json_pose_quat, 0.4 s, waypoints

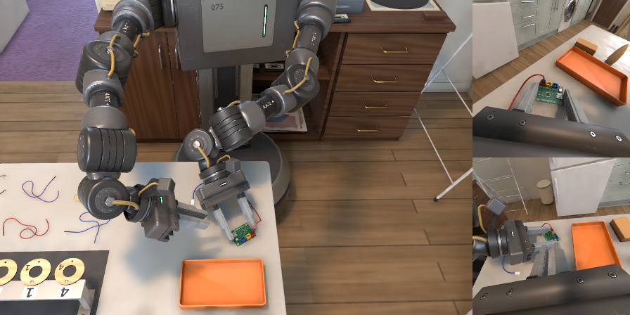R 713 -204 98, 0 80 -60, 100 1 0, 13. L 701 -118 15, 79 27 -54, 32 -95 0, 49. Camera 1171 -242 773, -66 16 -73, 21 98 2
{"right": {"position": [0.713, -0.204, 0.098], "rotation": [0.316, -0.630, -0.635, -0.316], "gripper": 0.013}, "left": {"position": [0.701, -0.118, 0.015], "rotation": [0.078, -0.867, -0.144, -0.471], "gripper": 0.049}}

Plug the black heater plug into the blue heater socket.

{"right": {"position": [0.714, -0.194, 0.094]}, "left": {"position": [0.696, -0.114, 0.015], "rotation": [0.019, -0.878, -0.035, -0.477], "gripper": 0.039}}
